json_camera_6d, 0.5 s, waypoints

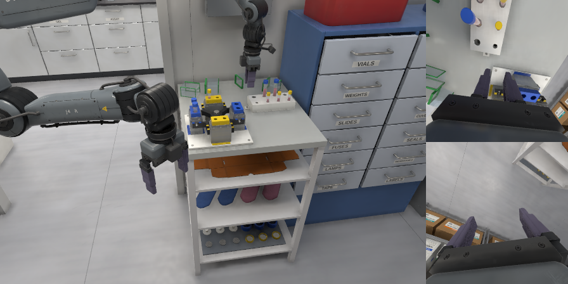R -114 86 736, 1 81 59, 67 -44 60, 94. L 155 -252 1243, -1 81 59, 15 59 -80, 31. Base. Camera 679, -1 -81 -59
{"right": {"position": [-0.114, 0.086, 0.736], "rotation": [-0.742, -0.389, 0.545, 0.670, -0.442, 0.596], "gripper": 0.094}, "left": {"position": [0.155, -0.252, 1.243], "rotation": [0.988, -0.085, 0.127, 0.153, 0.586, -0.796], "gripper": 0.031}, "base": [0.000, 0.000, 0.000]}

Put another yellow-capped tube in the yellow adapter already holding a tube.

{"right": {"position": [-0.114, 0.087, 0.736], "rotation": [-0.743, -0.390, 0.545, 0.670, -0.442, 0.596], "gripper": 0.094}, "left": {"position": [0.245, -0.243, 1.286], "rotation": [0.988, -0.091, 0.123, 0.153, 0.583, -0.798], "gripper": 0.031}, "base": [0.000, 0.000, 0.000]}
